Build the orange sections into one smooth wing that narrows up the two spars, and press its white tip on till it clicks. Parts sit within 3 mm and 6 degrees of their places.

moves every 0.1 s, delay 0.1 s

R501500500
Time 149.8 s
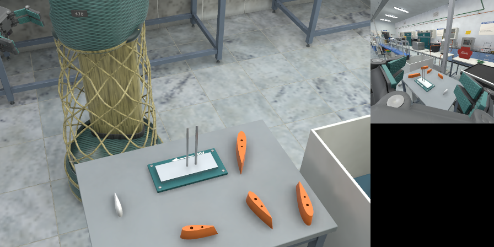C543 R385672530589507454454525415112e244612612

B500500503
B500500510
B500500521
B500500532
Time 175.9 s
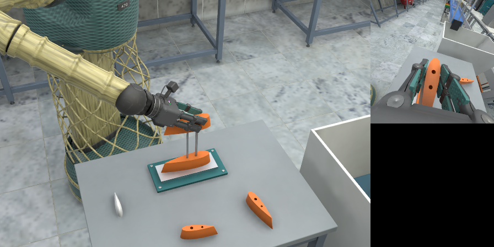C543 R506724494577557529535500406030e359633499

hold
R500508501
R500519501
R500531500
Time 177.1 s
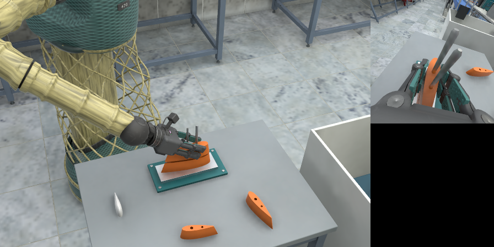C543 R506755495577557529535500406030e363655493

Re500500500
hold
hold
R500501501500500500525
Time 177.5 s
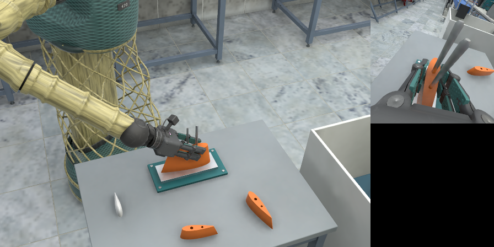C543 R506755495577557529535500406030e364655493

hold
hold
hold
hold
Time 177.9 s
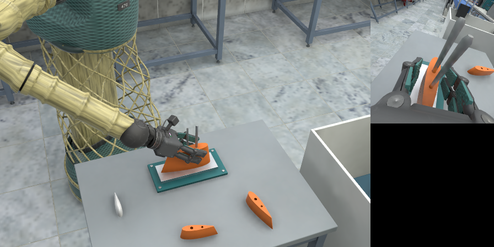C543 R506756495577557528535500406055e363655493

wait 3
R492491498
R485482495
R482469494500503501500
R486461495499507501500
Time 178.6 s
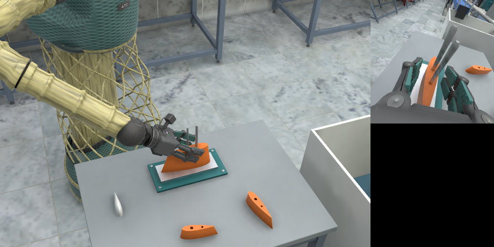C543 R502751493577557528534500406055e358650495

R504456501499512502500
R523456508500516504500
R534458511500519504500
R537462510499520504500
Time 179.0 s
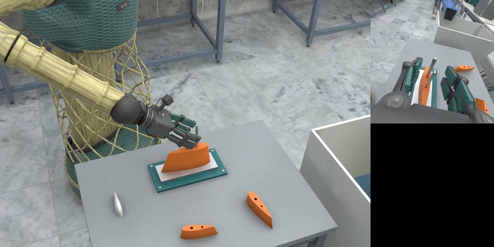C543 R505733494579560513515501401055e364627501

R536467507499519504500
R536472501500518504500
R538479494501518504500
R540485488501519503500
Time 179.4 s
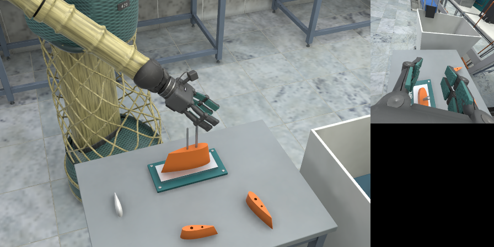C543 R520720495576565491487501401055e388604513

R542492483500519503500
R541500476500519504500
R537509472501519504500
R531517471502519503500
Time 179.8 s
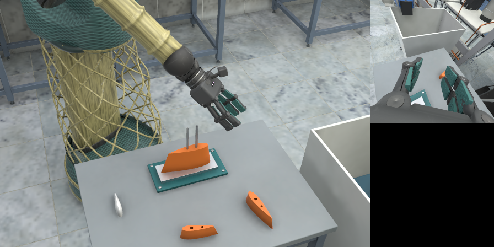C543 R537717486567569471460501408055e420595529

R523525471502519503500
R516532471501520503500
R512539472501520503500
R508545473502519503500e572532534
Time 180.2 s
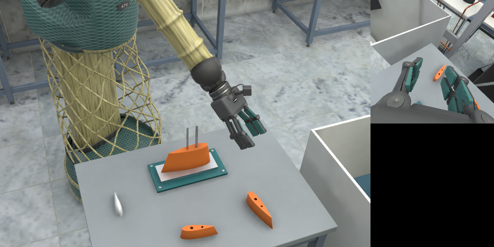C543 R546729473553573456436501424055e449601543

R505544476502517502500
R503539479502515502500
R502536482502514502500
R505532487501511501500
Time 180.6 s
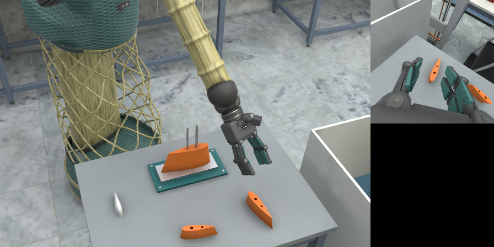C543 R548746462539576448419501441055e476617559

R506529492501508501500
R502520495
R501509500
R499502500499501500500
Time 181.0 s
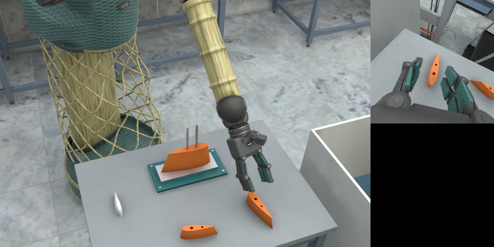C543 R550755459533577445414501450055e487629567

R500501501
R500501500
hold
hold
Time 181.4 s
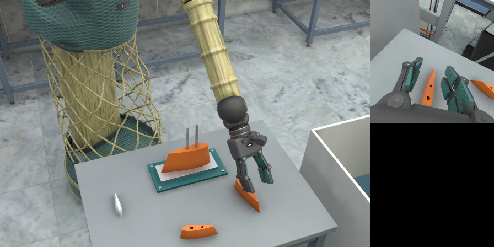C543 R550756459532577445413501450055e487630568

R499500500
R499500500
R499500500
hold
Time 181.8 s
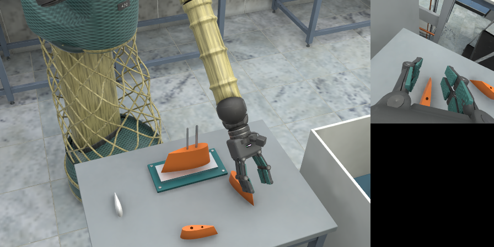C543 R550756459532577445413501450055e487629567

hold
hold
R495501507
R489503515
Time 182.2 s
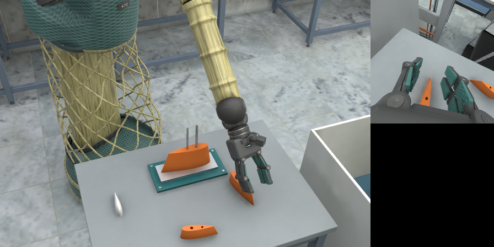C543 R549756459532577444413501450055e486628566

R481503522
R478505528e467473472
R481510529e474484477
R486518525501500501500e480496477
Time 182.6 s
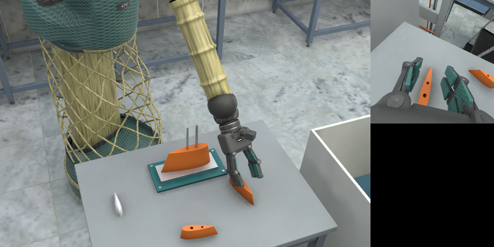C543 R541758469533576444413501450055e473618553

R494523509e490510479
R500526495e500520484
R503523492500500500500e503521488
R503516494e502516491
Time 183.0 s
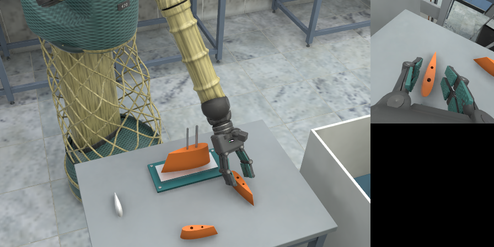C543 R540768472532577445413500450055e471624546

R502508497e501509495
R500502499e500503498
hold
R500499501500500500460
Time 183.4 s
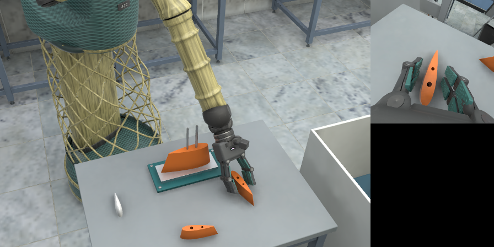C543 R540771471532577445413500450055e471626545

R500499500500500500460
R500500500500500500460
R500500500500500500463
hold
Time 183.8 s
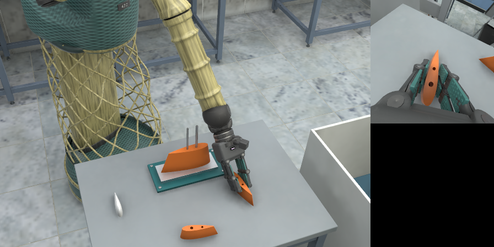C543 R540771471532577445413500450025e471626545

hold
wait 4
R501500501
hold
hold
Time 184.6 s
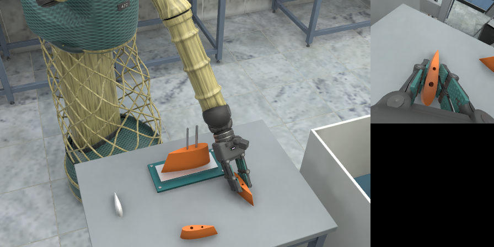C543 R541771471532577445413500450025e472626545

hold
R500488500
R500476501500501500500
R502465508500505500500e509475530
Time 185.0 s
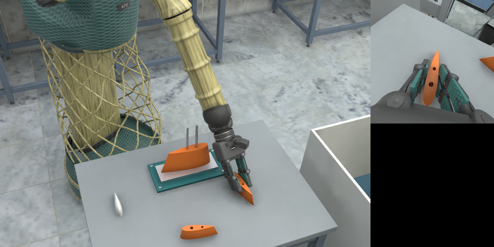C543 R541768471532577444413500450025e471623548

R504463518500510500500e512474538
R505462523500514500500e504474529
R505465526500517501500e494476516
R505466528500519501500e492479511
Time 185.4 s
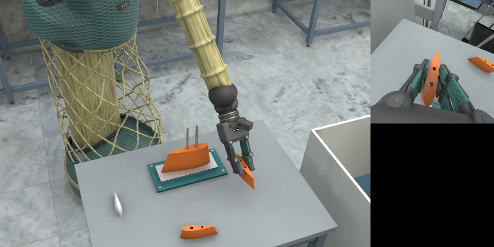C543 R542752478523576440406501465025e472611559

R505468531501520501500e494482512
R506468532500520501500e497484514
R507467532500520501500e499486516
R505469531500520500500
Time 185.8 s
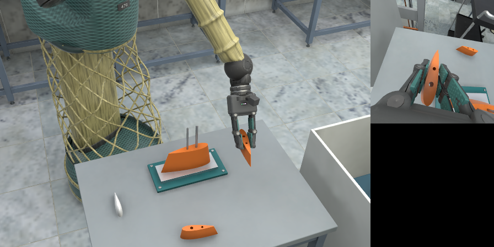C543 R544739491504576436400500493025e471604565

R503470530501520500500
R501471529501520501500
R499472528500520501500
R495475526500520501500
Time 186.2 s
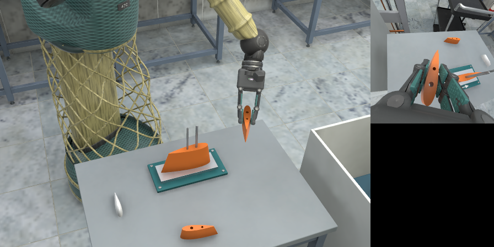C543 R545726503486577438402499522025e471600572

R491478524500520501500
R483483519500520501500e493494496
R473489514500520500500e488493489
R465494506501520500500
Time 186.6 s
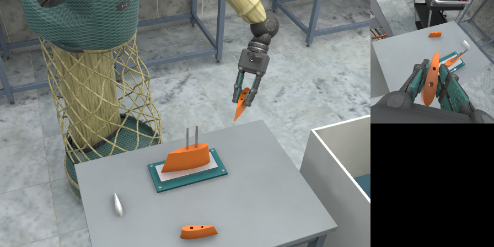C543 R539717512468576444413499548025e468597572

R462498499501520501500
R462499490500520501500
R463499482500520501500
R465499476501520501500
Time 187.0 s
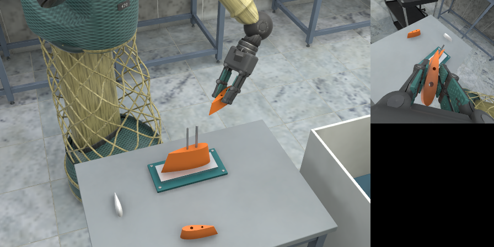C543 R523716510453577456430499571025e463595567

R466499472501520500500
R468500471500519500500
R470500471500519501500
R475503476500517501500
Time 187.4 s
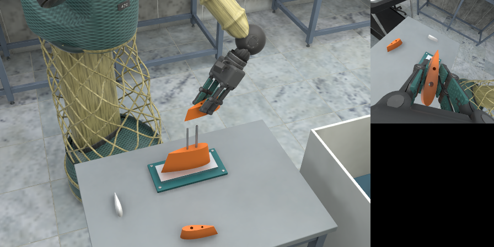C543 R509716498443577472454498589025e459598556

R483507483500513500500
R491507491499507500500
R497503498499503501500
hold
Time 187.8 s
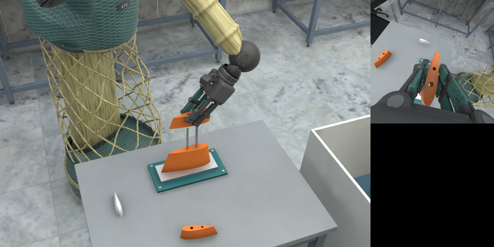C543 R503719491438577482469498595025e458601551

R500499501500500500500
hold
R500501501
R500504503
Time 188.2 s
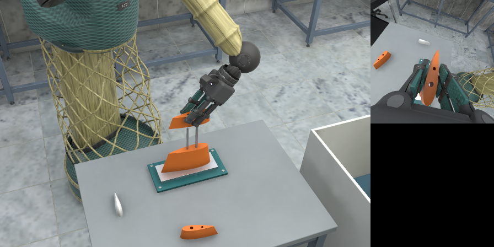C543 R503719492438576482469498595025e458601551

R499505503
R499506501
R500507500
R500509500
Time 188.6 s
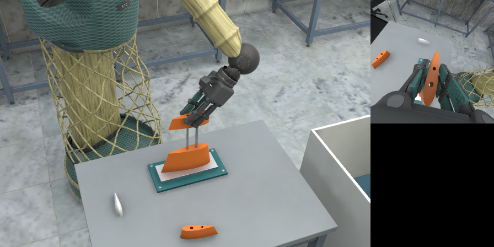C543 R502721492438576482469498595025e458602551

R500508501
R500504501
hold
hold
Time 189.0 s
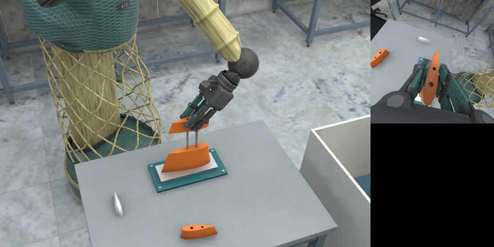C543 R502724492438576482469498595025e459603551

R500507501
R500517501
R500528501
R500535501
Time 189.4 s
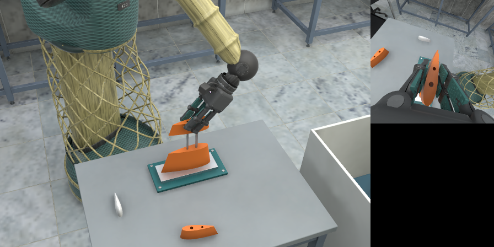C543 R502729492438576482469498595025e461607549

R500534501
R500529501
R499521501
R499515501
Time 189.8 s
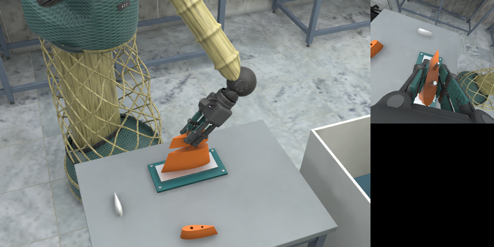C543 R502743492438576482469498595025e465615547

R500507501
hold
hold
hold
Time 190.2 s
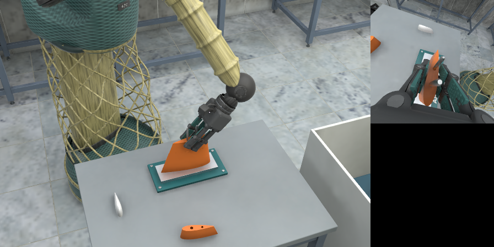C543 R502745492438576482469498595025e466616546

R500500501500500500526
hold
hold
hold
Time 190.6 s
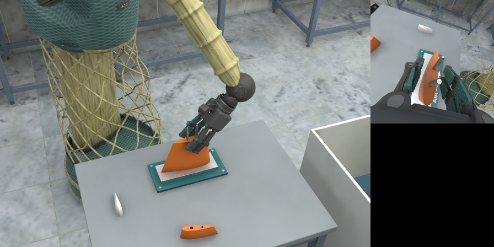C543 R502745493438576482469498595051e466616546

hold
hold
R508493503
R518485506e507498510
R530476509
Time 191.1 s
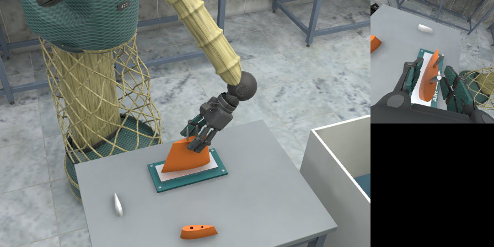C543 R506743494438576482469498595051e467615548

R536470510500498500500
R532464503500492501500
R522462494499485502500
R513464487499482502500
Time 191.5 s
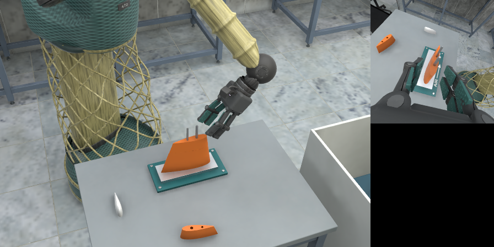C543 R519728495440575474458498591051e469612554

R508468484499481501500
R504471482498481501500
R503473482498481502500
R501475482498481502500
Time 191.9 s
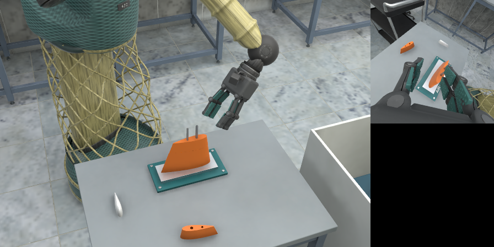C543 R521715487448574457435498576051e465604558

R500477480498481501500
R496481478498481501500
R495484477498481501500
R495487476498481501500
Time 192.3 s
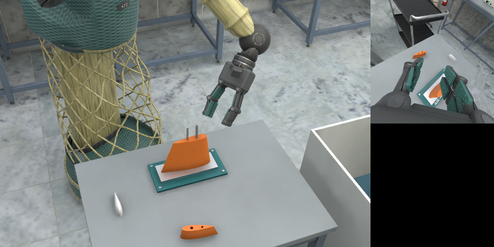C543 R521707478461571442416498554051e458596558

R494488475498481501500
R493490475498481500500e480485497
R491492474498481500500e479486495
R491493473498480500500e478488493
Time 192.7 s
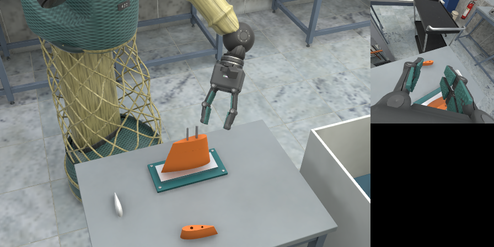C543 R518703467479570431404499528051e449589556

R490495472498481500500
R489497472498481500500
R489498471498481500500
R488499471498481500500
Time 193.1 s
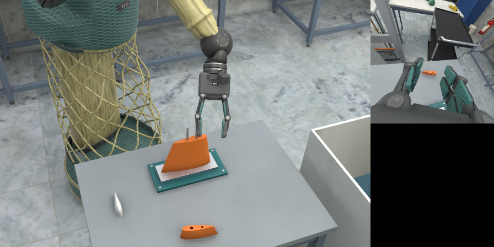C543 R514701455499568426400499500051e439586551

R488500472498481499500
R489503474498481499500
R489504475498481499500
R489507477498481499500
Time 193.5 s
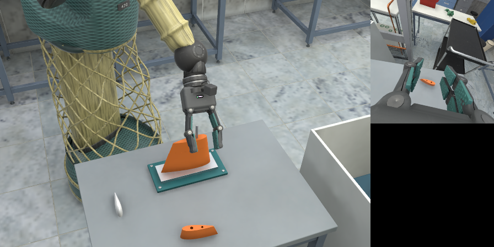C543 R509703443521566428404499472051e429586544

R489509479498481499500
R489512481498481499500
R489513482498481499500
R489515483498481498500
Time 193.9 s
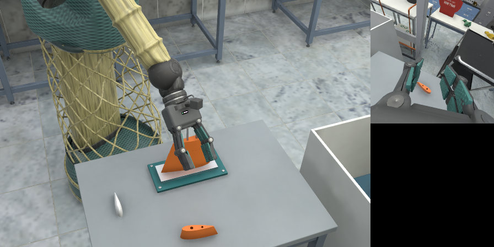C543 R505708435541564435416499446051e411591528

R490516485498481498500
R491519488499481498500
R492522490499481498500
R492524492499481498500
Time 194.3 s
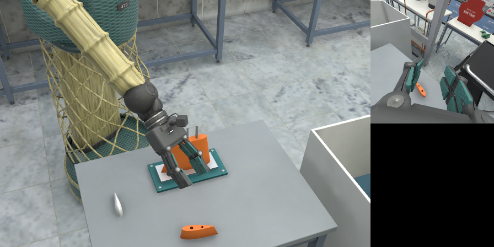C543 R502716430559562448435499424051e388607512

R492526494499480498500
R492528496499480497500
R492530498499481497500
R492531498500481497500
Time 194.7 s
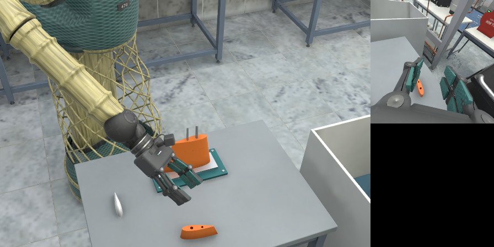C543 R498728428573559467459500409051e371627500

R494532499500481498500
R494533499500481498500
R495532500500481497500
R495533500500481497500
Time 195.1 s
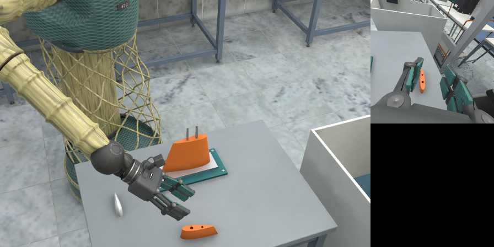C543 R496742428581557490487501401051e366646494

R497533500500482498500
R501529501500486498500
R505523502500490498500
R504513502500494499500e508517497
